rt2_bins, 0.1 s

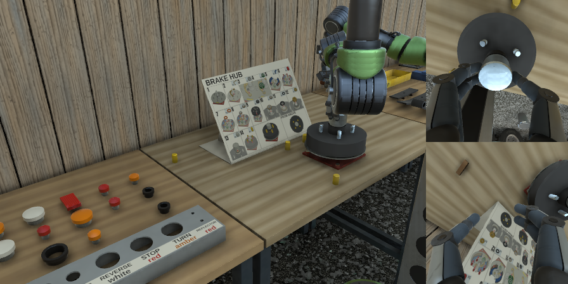R 458 -181 203, 0 0 -100, -80 60 0, 59, tips 0 -39 145, 12 38 146, -12 37 146. L 295 -43 156, -1 2 -100, 19 -98 -2, 46, tips 0 30 144, 12 -32 146, -12 -32 146. Base. Camera -415 961 618, 74 -52 -43, -59 -81 -5

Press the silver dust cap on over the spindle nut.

0 128 128 128 128 128 128 134 128 128 128 128 128 128 128 128 128 128 128 123 128 128 128 192 128 128 128 128 128 128 128 128 128 128 128 128
